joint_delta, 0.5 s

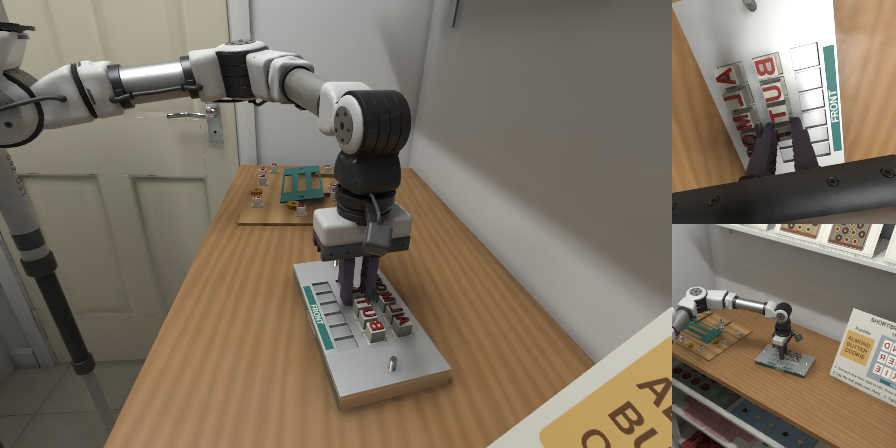R joints -13 100 95 91 81 85 10, 709 -295 38, 1 1 -100, -100 -4 -1, 17. Torso joints 629. Base. Camera 571 -640 329, 26 85 -45, 96 -26 5

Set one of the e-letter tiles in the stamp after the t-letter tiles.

R499509491499491509501515 B500500500
